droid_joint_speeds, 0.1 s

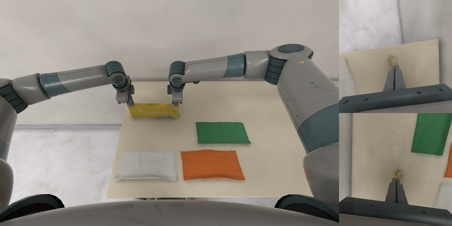R joints 82 19 -105 97 69 -73 -6, 622 -34 944, 19 0 -98, -98 0 -19, 2. L joints 70 42 -88 105 62 -79 -24, 622 215 944, 19 0 -98, 98 0 19, 2. Torso joints 846. Base. Head 0 55. Camera 130 1 1560, 57 0 -82, 0 -100 0

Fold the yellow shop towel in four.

[-0.15, 0.05, -0.19, 0.51, -0.78, -0.12, 0.65, 1.00, -0.27, 0.17, -0.11, 0.55, -0.81, 0.03, 0.52, 1.00, -0.001, 0.000, 0.000, 0.00, 0.00, 0.00]
